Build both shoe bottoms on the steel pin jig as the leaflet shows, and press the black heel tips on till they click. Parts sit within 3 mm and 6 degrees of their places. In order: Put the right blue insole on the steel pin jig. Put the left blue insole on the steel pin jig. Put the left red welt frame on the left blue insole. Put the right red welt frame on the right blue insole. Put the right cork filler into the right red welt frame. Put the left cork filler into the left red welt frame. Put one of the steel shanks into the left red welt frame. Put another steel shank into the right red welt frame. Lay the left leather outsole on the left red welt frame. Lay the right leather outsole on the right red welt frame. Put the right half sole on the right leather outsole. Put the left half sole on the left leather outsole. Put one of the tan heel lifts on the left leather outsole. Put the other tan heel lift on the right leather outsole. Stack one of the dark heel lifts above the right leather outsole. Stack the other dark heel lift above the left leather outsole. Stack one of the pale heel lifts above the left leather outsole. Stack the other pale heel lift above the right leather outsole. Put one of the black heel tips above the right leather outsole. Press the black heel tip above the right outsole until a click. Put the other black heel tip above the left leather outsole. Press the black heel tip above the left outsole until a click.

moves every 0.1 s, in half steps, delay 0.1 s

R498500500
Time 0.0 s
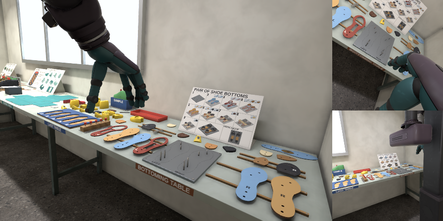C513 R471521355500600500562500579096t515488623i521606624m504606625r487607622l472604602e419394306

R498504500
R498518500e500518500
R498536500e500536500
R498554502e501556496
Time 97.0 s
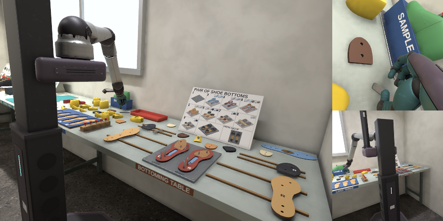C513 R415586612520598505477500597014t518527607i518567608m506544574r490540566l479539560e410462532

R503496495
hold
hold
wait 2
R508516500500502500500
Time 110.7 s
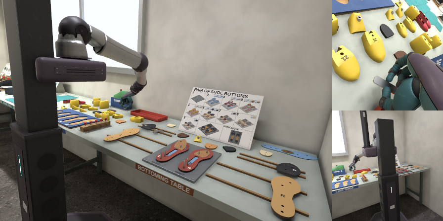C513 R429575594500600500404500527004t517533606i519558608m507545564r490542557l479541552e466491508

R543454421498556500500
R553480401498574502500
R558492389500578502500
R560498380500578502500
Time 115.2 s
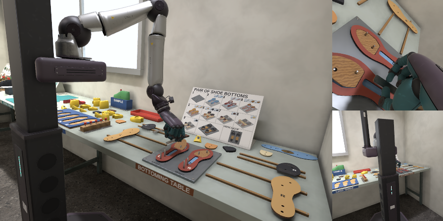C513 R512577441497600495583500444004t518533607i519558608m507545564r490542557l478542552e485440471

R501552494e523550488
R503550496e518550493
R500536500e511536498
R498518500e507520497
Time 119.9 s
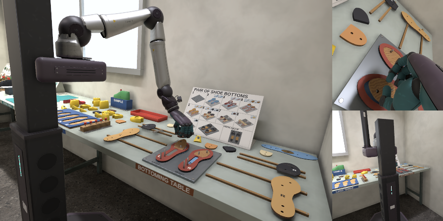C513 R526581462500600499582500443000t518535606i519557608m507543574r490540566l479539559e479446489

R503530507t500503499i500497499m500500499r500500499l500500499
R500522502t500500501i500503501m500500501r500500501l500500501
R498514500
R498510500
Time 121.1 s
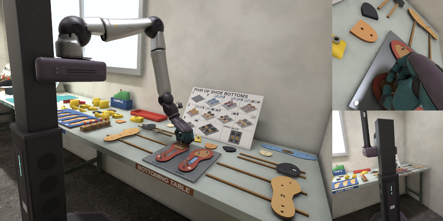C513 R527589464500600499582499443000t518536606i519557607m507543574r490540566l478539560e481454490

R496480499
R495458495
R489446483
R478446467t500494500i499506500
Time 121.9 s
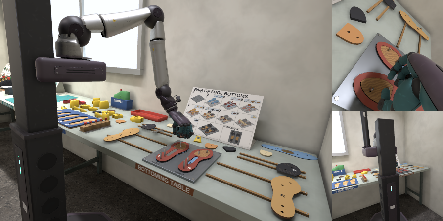C513 R522579456500600499582500443013t518527607i517566608m507543574r490540566l478539560e481441482

hold
hold
hold
R487480516500502500500
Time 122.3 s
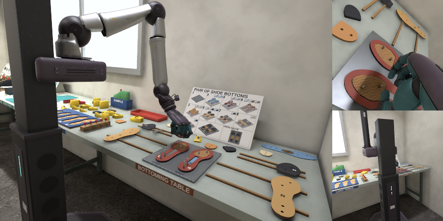C513 R521578455500600500582500443013t518527607i517567608m507543574r490540566l478539560e481441480

R476464538500504500500
R457464567500506500500e448466565
R445478589500506500500e441480578
R436494601500508500500e438490583
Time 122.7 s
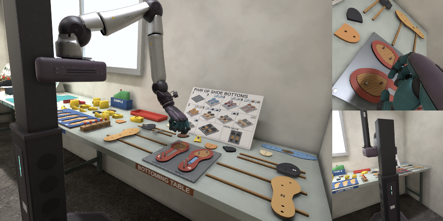C513 R516573462500600500581500441013t518527607i517567608m507543574r490540566l478539560e474436489

R435498607500508500500e439496575
R433500607500508500500e446496562
R433500607500508500500e456494546
R435500605500508500500e464496535
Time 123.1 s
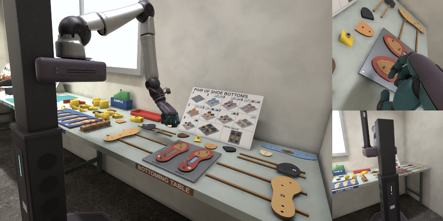C513 R505573480501600500578500437013t518527607i517567608m507543574r490540566l478539560e464435501

R435502605500508502500e469500530
R436510601500508502500
R439522596500508502500
R455546568500506500500
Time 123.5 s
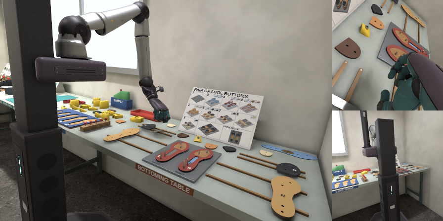C513 R494574499500600500575500434014t518527607i517567608m507543574r490540566l478539560e459436507

R475562540
R491552514
R498530502
R500508498
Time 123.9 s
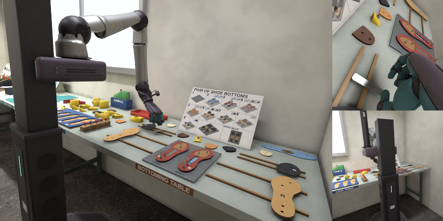C513 R490583506500600499573499432014t518527607i517567608m507543574r490540566l478539560e459445511

hold
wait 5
R501500496
hold
hold
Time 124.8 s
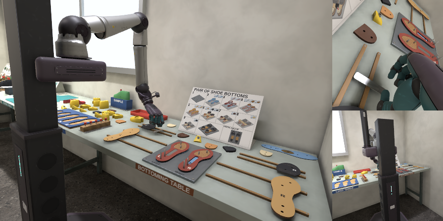C513 R490583506500600500574500432014t518527607i517567608m507543574r490540566l478539560e459445511

R510504510
R522508521
R530512531
R531514529
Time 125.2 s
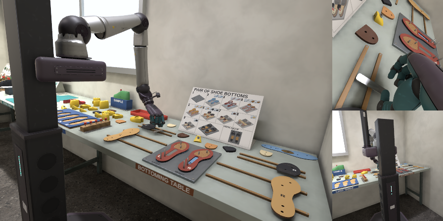C513 R492584508500600500574500432014t518527607i517567608m507543574r490540566l478539560e461447510

R520518521
R508524510
R502526500
R500526498
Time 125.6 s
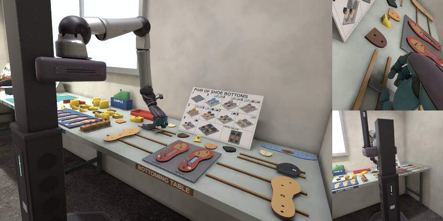C513 R495588512500600500573500432014t518527607i517567608m507543574r490540566l478539560e463451510

R500524498
R500518500
R498512498
R498504498
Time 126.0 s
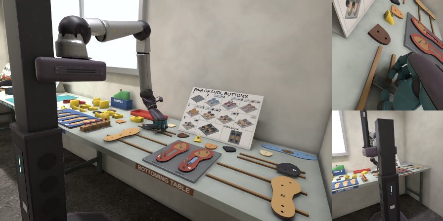C513 R496592512500600500573500432014t518527607i517567608m507543574r490540566l478539560e463455511

hold
hold
Rt500505500i501495500
hold
Ri501495500
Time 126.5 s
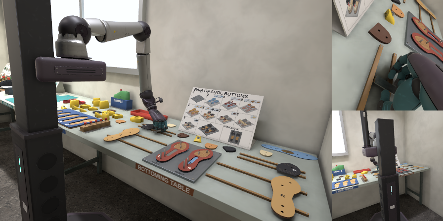C513 R495592512500600500574500432010t518529607i518564608m507543574r490540566l478539560e463455511

Rt500502500i500495500
Rt500502500i500495500
Ri500495500
Rt500502500i501495500
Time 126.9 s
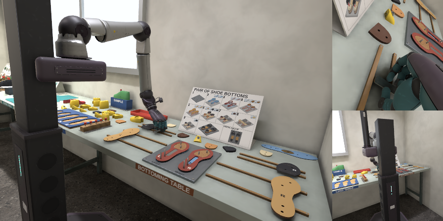C513 R495592512500600500573500432004t518532607i518559608m507543574r490540566l478539560e463455511

Rt500500499i500498499
Rt500503497i501496497m500500497r500500497l501500497
hold
Rt500505498i501495498m500500497r500500497
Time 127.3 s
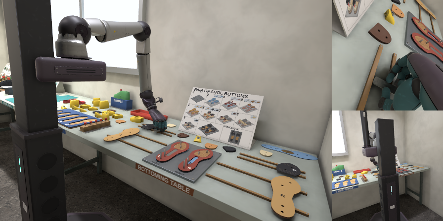C513 R495592512500600500573500432004t518532607i518558608m507543573r490540564l479539558e463455511

Rm500500497r500500497l500500498
Ri501494497m500500497l500500498
Rm500500497r500500497l500500498
Rm500500497r500501497l501501498
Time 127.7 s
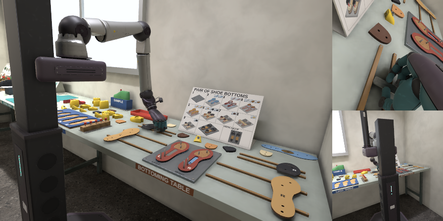C513 R495592512500600500573500432003t518532607i518558609m507543569r490540561l479539555e463455511

hold
Rm500500497l500501498
hold
Rm500501498r500501499l500501499
hold
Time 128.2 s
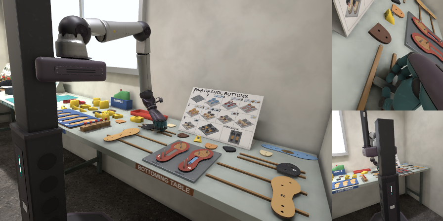C513 R495592512500600500573500432004t518532607i518558609m507544564r490541558l479541553e463455511

hold
R500484498
R500464498
R500432498e493438486
R502412490e490418478
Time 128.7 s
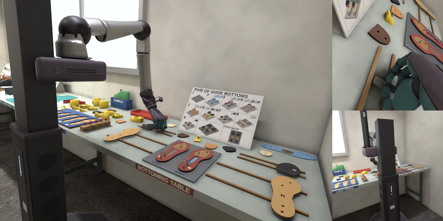C513 R495589512500600500574500432004t518532607i519558609m507544564r490542558l479541552e463450510

R513408466500498502500e497414465
R528424434e507424457
R542452407498496502500
R550478390498496502500
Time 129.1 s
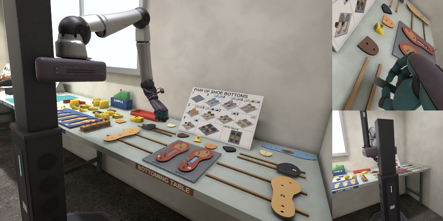C513 R498574505500600500574500433004t518532607i519558609m507544564r490542558l479541552e463437504

R553492382498494502500
R554498380
R552498380498494502500
R552498380
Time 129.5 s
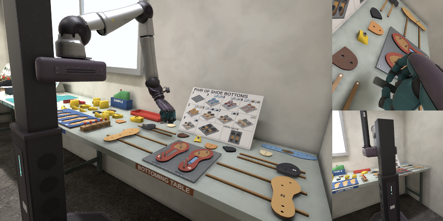C513 R508573486499600499576500435004t518532607i519558609m507544564r490542558l479541552e468435497

R552498380498494502500
R552498380498494502500
R552500380498494502500
R552500380
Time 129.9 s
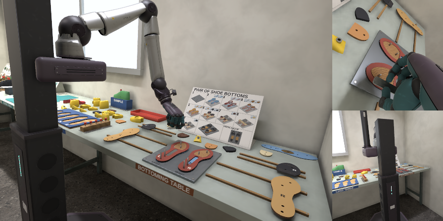C513 R517573465498600497579500438004t518532607i519558609m507544564r490542558l479541552e474436490

R554498380498496500500
R554498380498494500500
R552498380498494502500
R549502384498494502500
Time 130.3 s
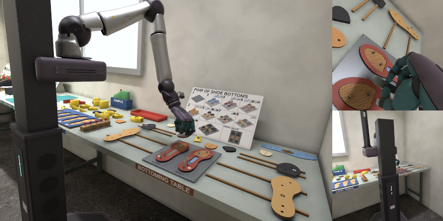C513 R526573444497600496580500440004t518532607i519558609m507544564r490542558l479541552e483438475

R544522397
R536548418500496500500
R521570449
R509578475
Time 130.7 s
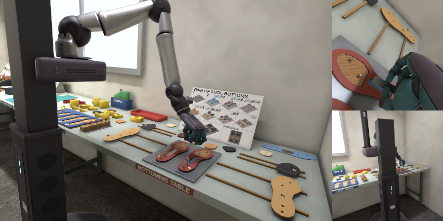C513 R534578427496600495582501443004t518532607i519558609m507544564r490542558l479541552e489445461

R501558494
R498530500
hold
hold
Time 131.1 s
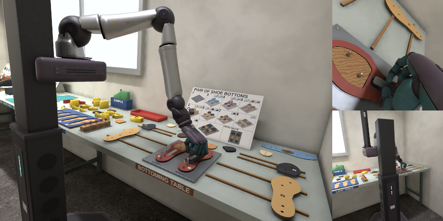C513 R535587426496600495582500443004t518532607i519558609m507544564r490542558l479541552e492452458

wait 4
R496498501
hold
hold
hold
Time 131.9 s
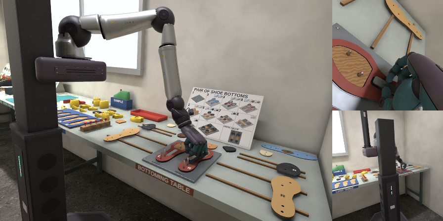C513 R535587426496600495582500443004t518532607i519558609m507544564r490542558l479541552e492452458

R496500499500506498500
R496504497502510498500
R496506497502510498500
R496508497
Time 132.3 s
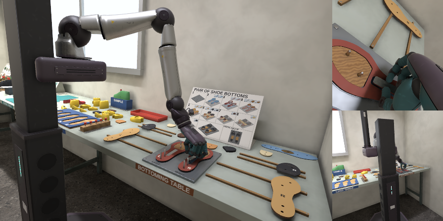C513 R534588426497600496580500439004t518532607i519558609m507544564r490542558l479541552e492453459

R496508499
R498508500t501505497i501495498r499501499
R500506502
hold
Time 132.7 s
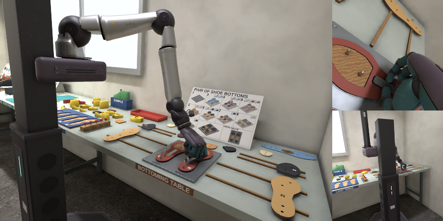C513 R534590426497600496579500439004t518533607i519558609m507544564r490542557l479541552e492454459

hold
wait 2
R498498500t500502499i500497499
R498496500t500499500i500499500
R498494500t500498500i500502500
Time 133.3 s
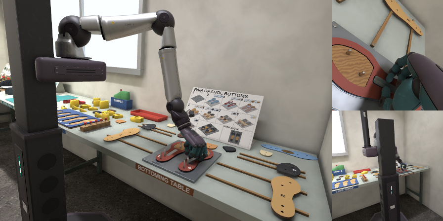C513 R534590426497600496579500439004t518532607i519558609m507544564r490542557l479541552e492454460

R498490500t500495501i500505500
R498490500t499493500i499510500m500499503r500500502l500500502
R498486500t500496499i499508499m500499506r500500503l500500503
R498472500t500499499m500500506r500500504l501498505
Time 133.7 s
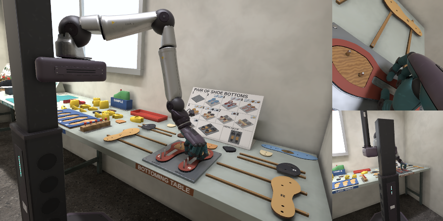C513 R534589426497600496579500439013t518526607i518565609m507544566r490542558l478541553e492453460

R498454500t500501499m500500506r500500504l501498504
R498444500m500500504r500500502l500499502
R496446499m500500503r500500502l500500502
R498462500r500500502
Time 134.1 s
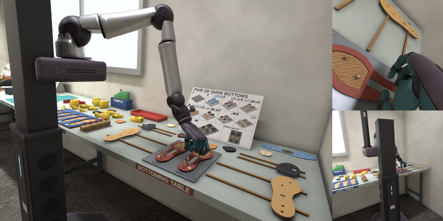C513 R535581426497600496579500439014t518527606i518567608m507543573r490542563l478540558e490446461

hold
R498492500r500499501
Rr500499501l500499501
hold
